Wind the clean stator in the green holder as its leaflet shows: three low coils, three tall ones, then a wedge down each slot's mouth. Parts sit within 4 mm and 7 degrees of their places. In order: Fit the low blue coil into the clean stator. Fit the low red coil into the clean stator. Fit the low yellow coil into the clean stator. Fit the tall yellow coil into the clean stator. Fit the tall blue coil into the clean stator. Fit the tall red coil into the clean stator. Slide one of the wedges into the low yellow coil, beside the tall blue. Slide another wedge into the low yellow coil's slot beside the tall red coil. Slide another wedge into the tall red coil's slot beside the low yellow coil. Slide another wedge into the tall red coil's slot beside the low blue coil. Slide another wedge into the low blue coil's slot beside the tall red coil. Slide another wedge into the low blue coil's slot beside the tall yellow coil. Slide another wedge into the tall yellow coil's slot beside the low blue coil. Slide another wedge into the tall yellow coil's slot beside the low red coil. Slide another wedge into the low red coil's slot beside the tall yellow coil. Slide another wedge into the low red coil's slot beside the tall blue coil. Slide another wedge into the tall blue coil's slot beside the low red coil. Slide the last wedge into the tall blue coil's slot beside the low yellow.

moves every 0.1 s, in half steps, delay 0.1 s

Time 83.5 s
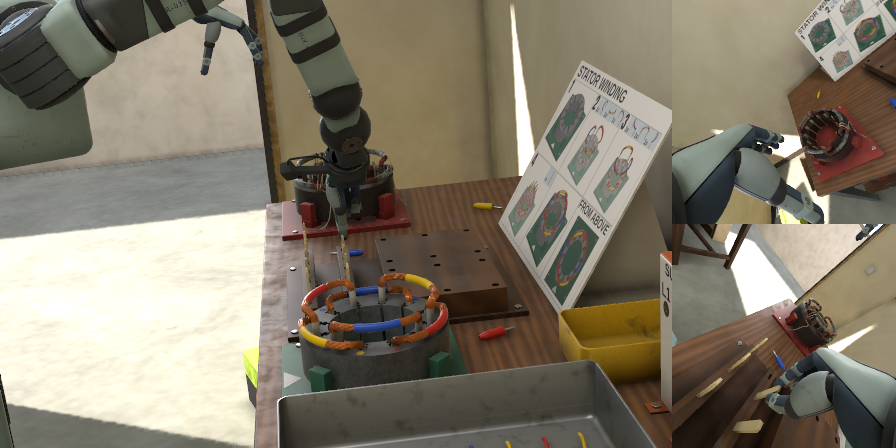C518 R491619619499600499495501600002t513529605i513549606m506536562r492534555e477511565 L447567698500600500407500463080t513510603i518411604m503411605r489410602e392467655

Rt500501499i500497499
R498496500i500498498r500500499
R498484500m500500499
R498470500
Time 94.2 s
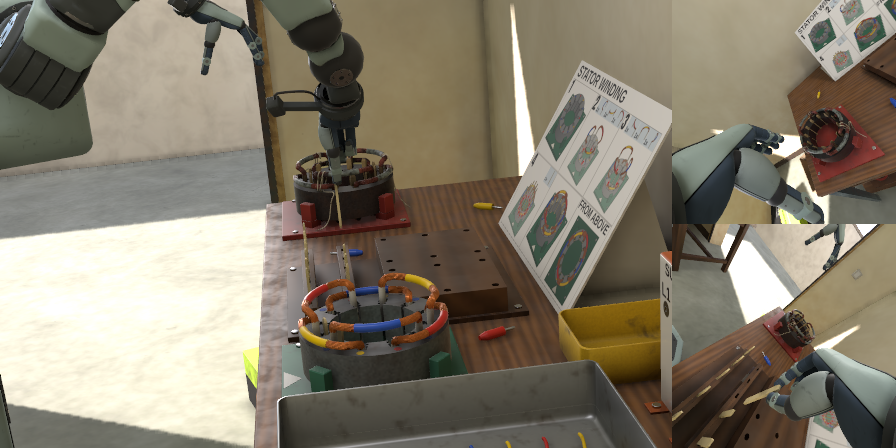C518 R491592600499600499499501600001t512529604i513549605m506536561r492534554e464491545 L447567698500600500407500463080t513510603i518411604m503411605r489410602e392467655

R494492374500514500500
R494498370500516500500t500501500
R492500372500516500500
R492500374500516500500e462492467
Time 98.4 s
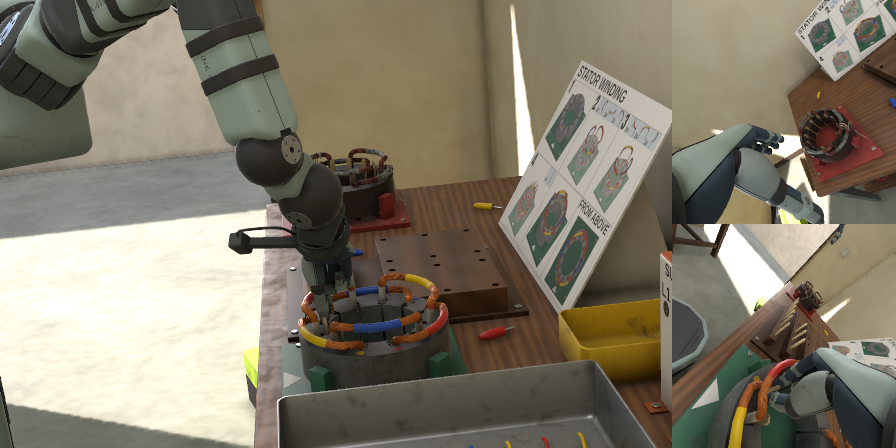C518 R485618540498600502515498599001t512529605i513549606m506536561r492534554e461507519 L447567698500600500407500463080t513510603i518411604m503411605r489410602e393467655

hold
hold
Rt500501500i500499500
R498496502t501500500i500501500
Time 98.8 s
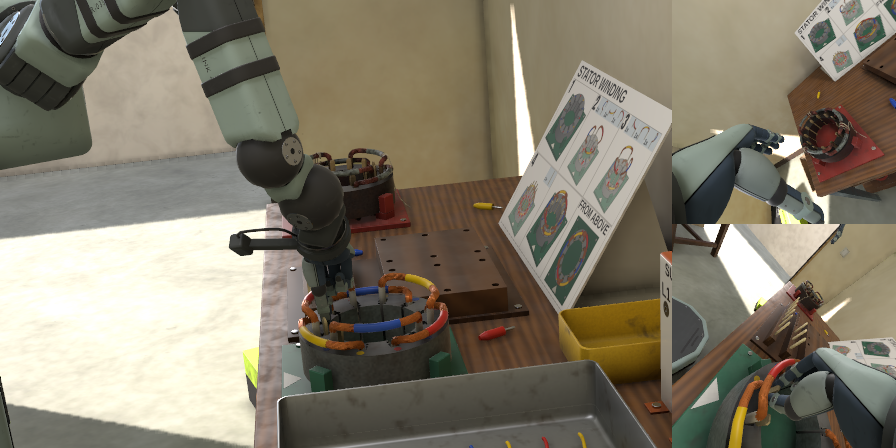C518 R485618541498600502515498599001t512529604i513548606m506536561r492534554e462507519 L447567698500600500407500463080t513510603i518411604m503411605r489410602e393467655

R498494502t500499500
R498492500t500499500i500501500
R496478500t500499500i500502500
R496460503t500497500i499504500
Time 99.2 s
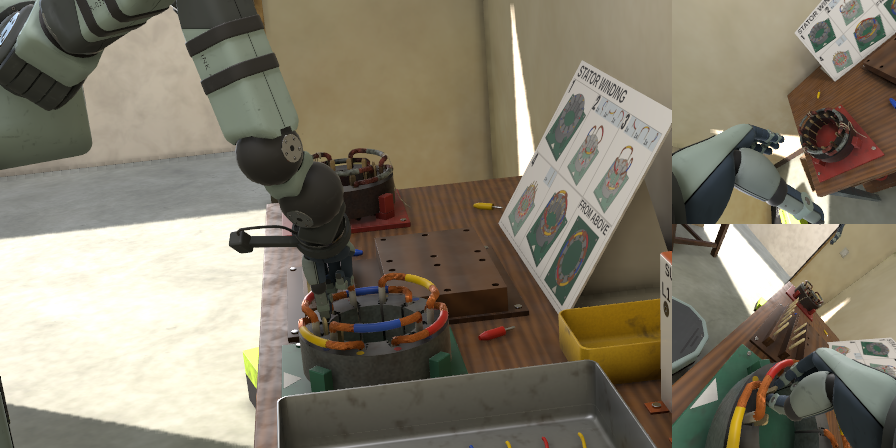C518 R486617540498600502515498599003t512528604i513549606m506536561r492534554e461507520 L447567698500600500407500463080t513510603i518411604m503411605r489410602e393467655

R498442518500498500500t500496500i499505500m500500501r500500501
R501434538500496500500t500498500
R507448575498492500500
R510472610498488500500
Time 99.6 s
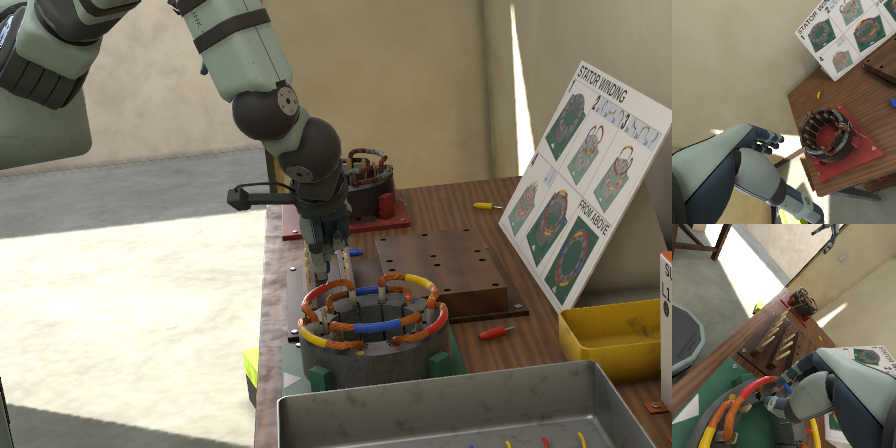C518 R486606544498600502513498599008t512525604i513553606m506536562r492534555e458497524 L447567698500600500407500463080t513510603i518411604m503411605r489410602e393467655

R510488626498488500500t501500500
R512496630498488498500
R510500626498488498500
R509504622500488500500
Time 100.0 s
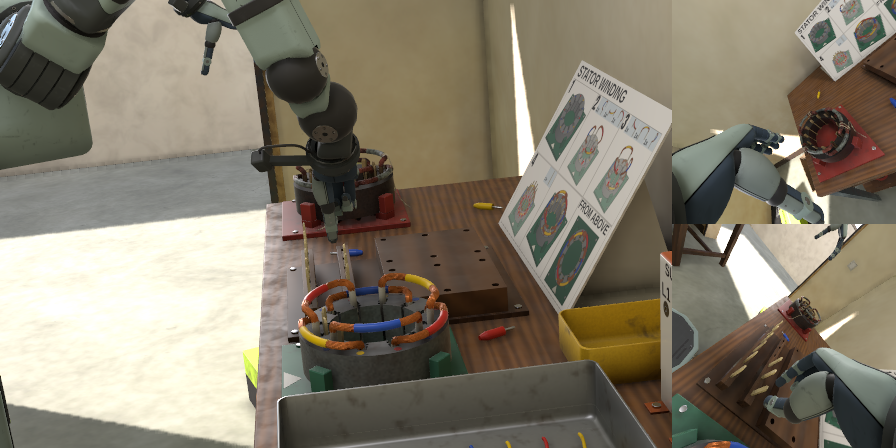C518 R490603574499600500503500600008t513525604i513554606m506536562r492534555e463493539 L448567698500600500407500463080t513510603i518411604m503411605r489410602e393467655

R508516614500488500500
R506532596500490498500
R504548561500494498500
R500556530
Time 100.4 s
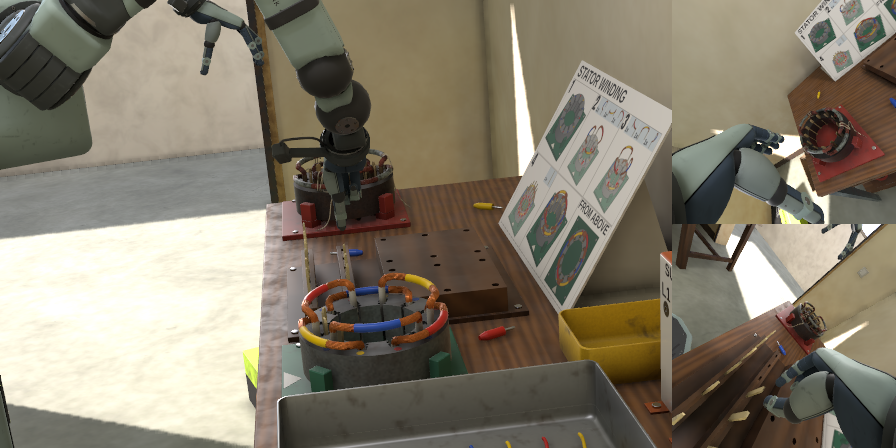C518 R492607595499600499496501600008t513525604i513554606m506536562r492534555e470497554 L447567698500600500407500463080t513510603i518411604m503411605r489410602e393467655

R499550510
R498536502
R498520498
R498510500
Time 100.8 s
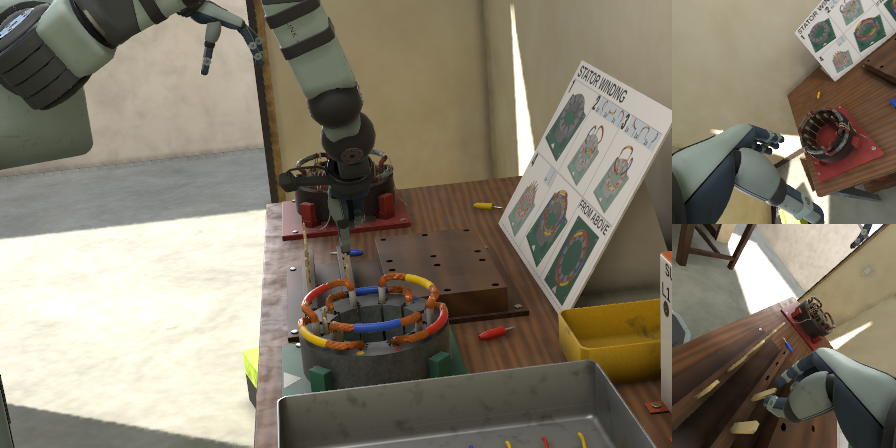C518 R492618599499600499495501600008t513525604i513554606m506536562r492534555e475506558 L447567698500600500407500463080t513510603i518411604m503411605r489410602e392467655

hold
hold
hold
Rt500502500i501497500
Rt500505500i501493500
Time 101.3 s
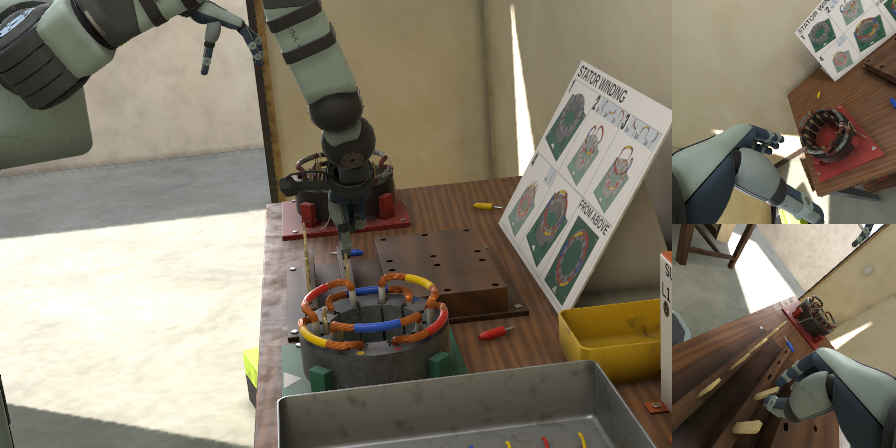C518 R492619599500600499495501600008t513525604i513554606m506536562r492534555e476508558 L447567698500600500407500463080t513510603i518411604m503411605r489410602e393467655

hold
Rt500505500i501493500
Rt500503500i501494499
Rt500501500i500497499
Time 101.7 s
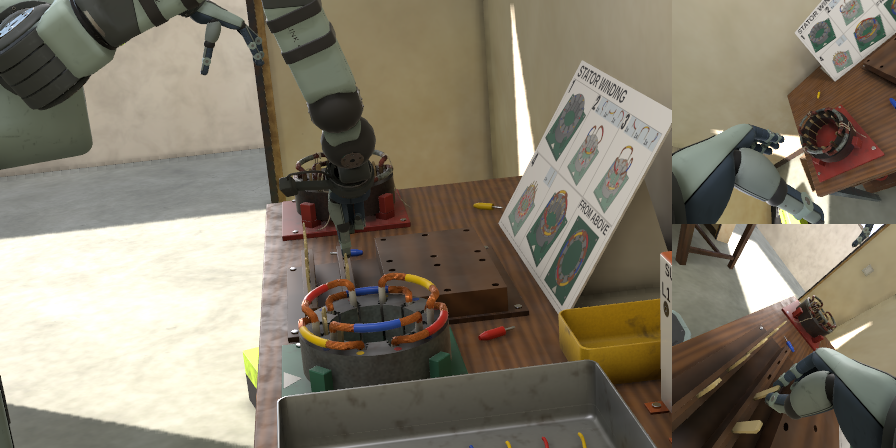C518 R492619599500600499495501600001t513529605i513548606m506536562r492534555e476508558 L447567698500600500407500463080t513510603i518411604m503411605r489410602e393467655

R498498500t500501499m500500499r500500499
R498484500
R498468500
R498458500
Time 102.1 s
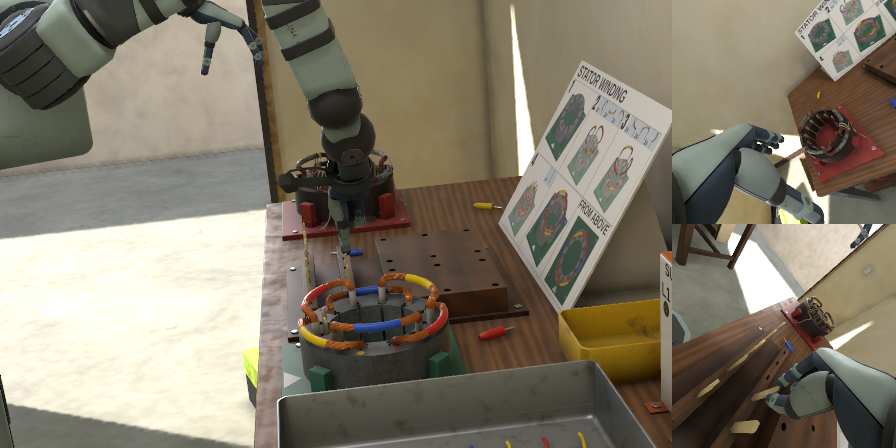C518 R492617599500600499495501600002t513528605i513547606m506536561r492534554e475507558 L447567698500600500407500463080t513510603i518411604m503411605r489410602e393467655

R496452500
R496438500
R498424498e464446483
R498422484500506500500e457444472
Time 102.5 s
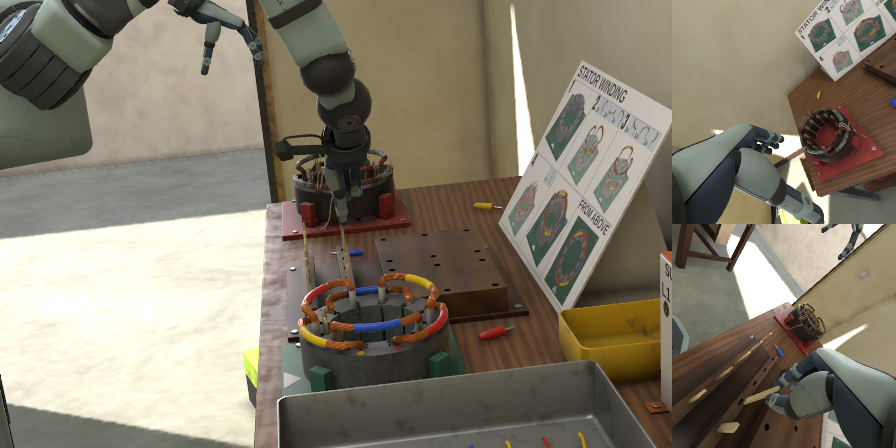C518 R492607599500600499495501600002t513528604i513547606m506536561r492534554e470498557 L447567698500600500407500463080t513510603i518411604m503411605r489410602e393467655

R497426461500516500500e452446462
R497448425500532500500e451458441
R498470391500548500500
R498488375500554500500
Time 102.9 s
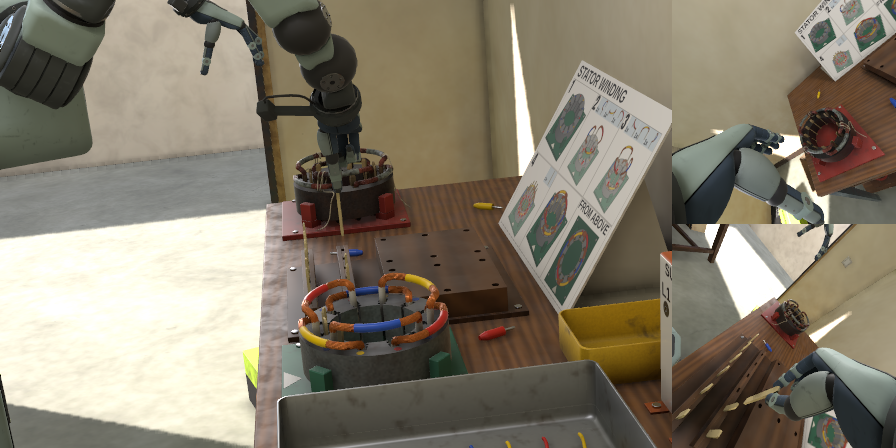C518 R492592590500600500508500600001t513528604i513547606m506536561r492534554e460486547 L447567698500600500407500463080t513510603i518411604m503411605r489410602e393467655

R498496371502558500500
R496500374502556500500e464492453
R495504378500554500500e485492492
R494516404498544500500e513504510
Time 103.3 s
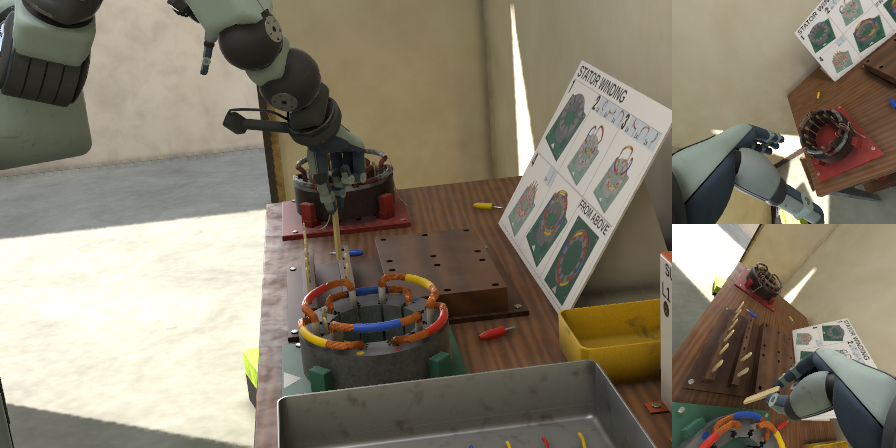C518 R491591558500600502553499585001t513528604i513547606m506536561r492534554e449483532 L447567697500600500407500463080t513510603i518411604m503411605r489410602e393467655

R492530436498532500500e523520497
R492538469498518500500e522528485
R491536493e522530487
R492524501
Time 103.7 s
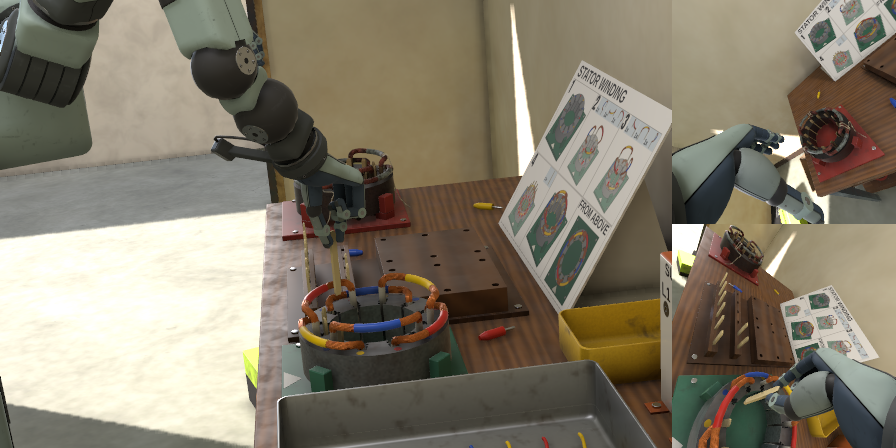C518 R490597546500600501569499572001t513528604i513547606m506536561r492534554e452486531 L447567698500600500407500463080t513510603i518411604m503411605r489410602e393467655

R494510503
R498500504500500498500
hold
R498498502
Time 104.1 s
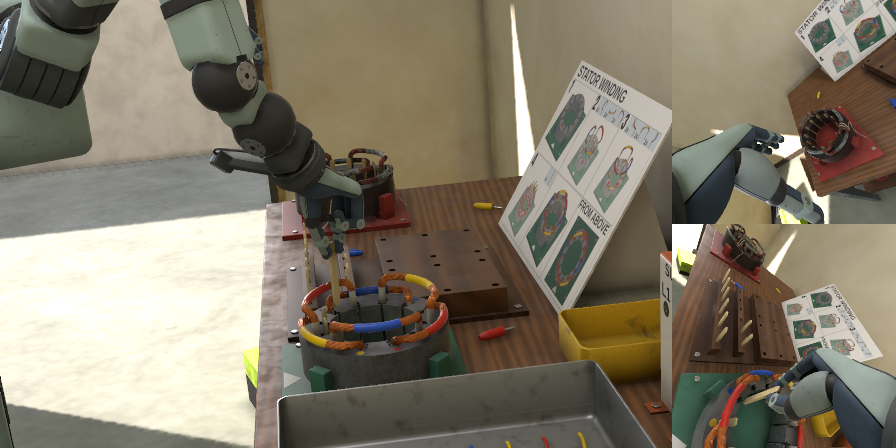C518 R489600546500600501569499572001t513528604i513547606m506536561r492534554e454488530 L447567698500600500407500463080t513510603i518411604m503411605r489410602e393467655

hold
hold
R496504503
R493510505
R493508505
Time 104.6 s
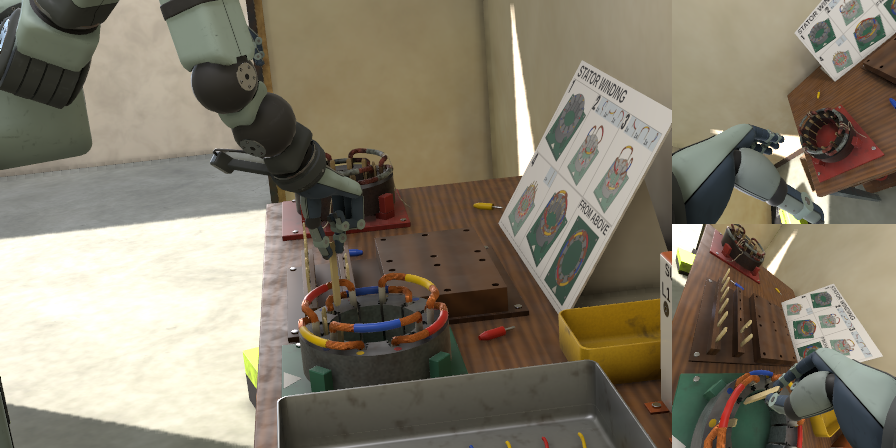C518 R489600547500600501569499572001t513528604i513547606m506536561r492534554e454489529 L447567698500600500407500463080t513510603i518411604m503411605r489410602e393467655

R496504503
R498504504
R498506502
R500506502
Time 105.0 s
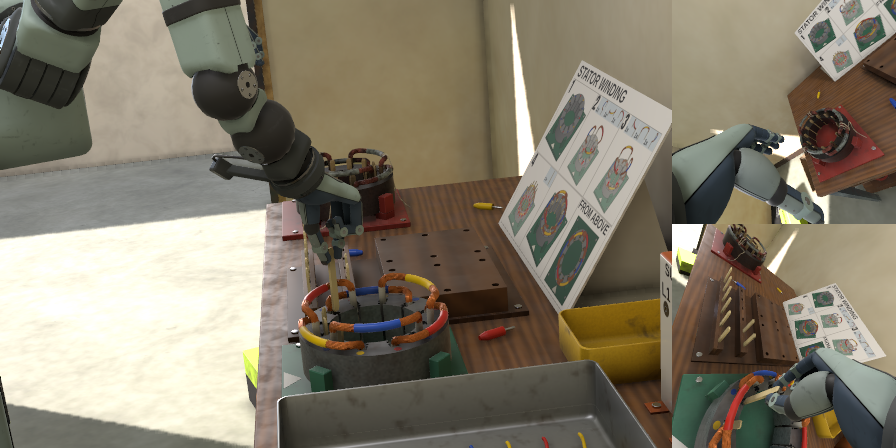C518 R489602547500600501569499572001t513528604i513547606m506536561r492534554e455490529 L447567698500600500407500463080t513510603i518411604m503411605r489410602e393467655

R500506502
R498508500
R498508500
R498504502
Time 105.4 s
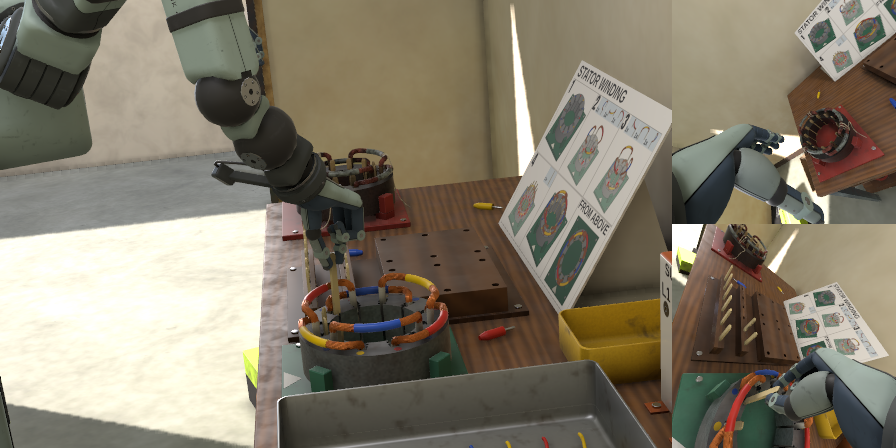C518 R489604547500600501569499572001t513528604i513547606m506536561r492534554e456492528 L447567698500600500407500463080t513510603i518411604m503411605r489410602e393467655

hold
hold
R496504500
R496514500502500500500
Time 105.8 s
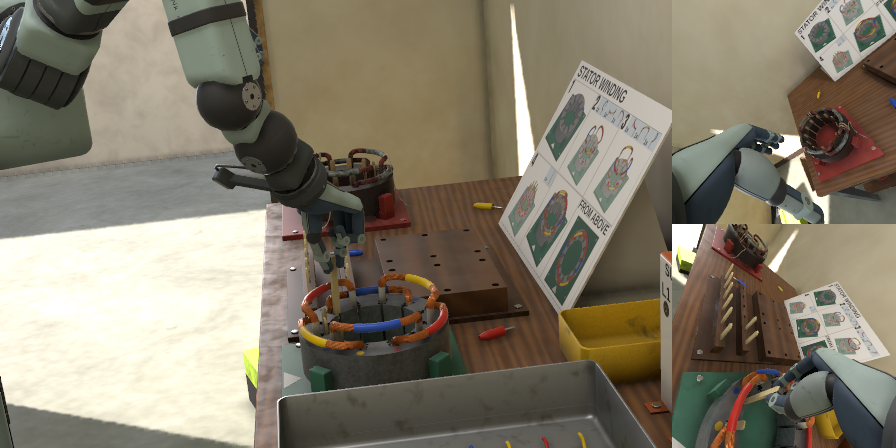C518 R489605547500600501569499572001t513528604i513547606m506536561r492534554e457492528 L447567698500600500407500463080t513510603i518411604m503411605r489410602e393467655

R496526500504500499500
R496536498
R498540498502500498500
R498538502
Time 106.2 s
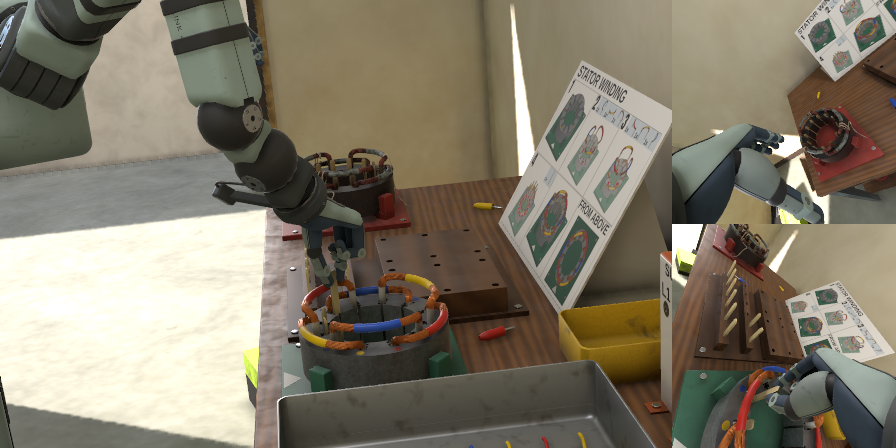C518 R489611547501600503569497572001t513528604i513547606m506536561r492534554e459498524 L447567698500600500407500463080t513510603i518411604m503411605r489410602e393467655

R496530501
R498518502
R498508502
hold
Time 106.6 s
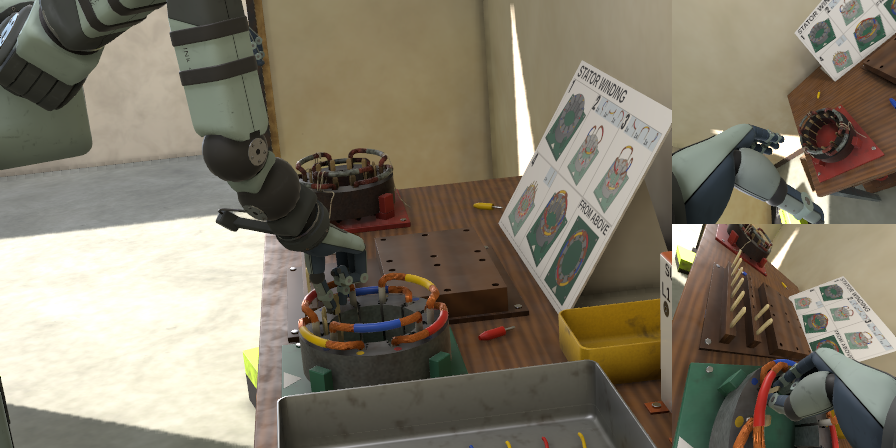C518 R489618547501600504569497572001t513528604i513547606m506536561r492534554e461505521 L447567698500600500407500463080t513510603i518411604m503411605r489410602e393467655

Rt501502500
hold
Rt500501500i500499500
hold
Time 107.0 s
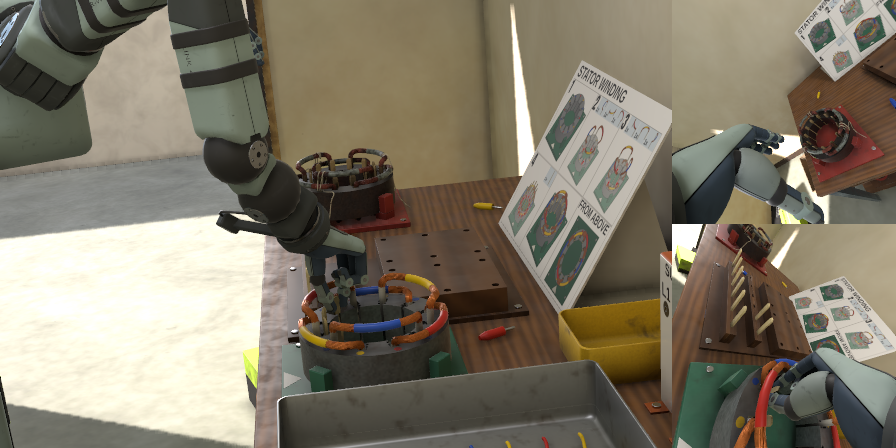C518 R489618547501600504569497572002t513528605i513547606m506536561r492534554e461505521 L447567698500600500407500463080t513510603i518411604m503411605r489410602e393467655

R498496502t499500500i500501500
R498494502t500499500
R496492501t500499500i500501500
R496478501t500498500i500502500
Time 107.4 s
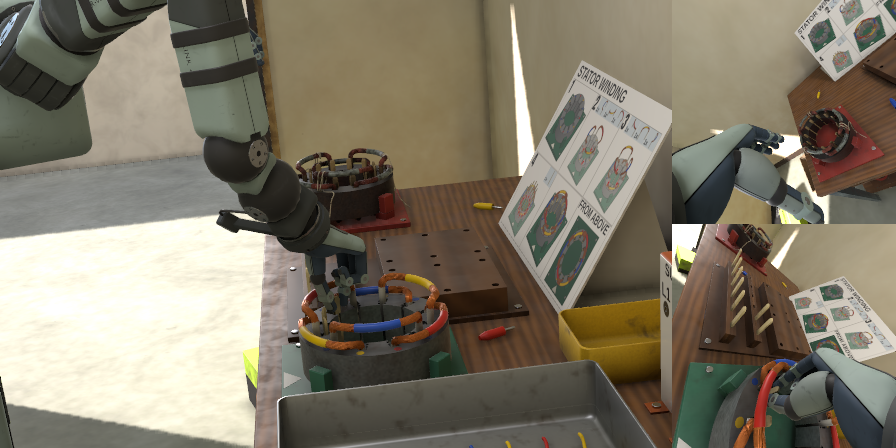C518 R489618547501600504569497572003t512527605i513548606m506536561r492534554e461505521 L447567698500600500407500463080t513510603i518411604m503411605r489410602e393467655

R498460502500498500500t500496500i499503500
R499442512500492500500i499506500m500500501r500500501
R500434530498484500500t500498500
R502452567498464500500t500500499i500503499
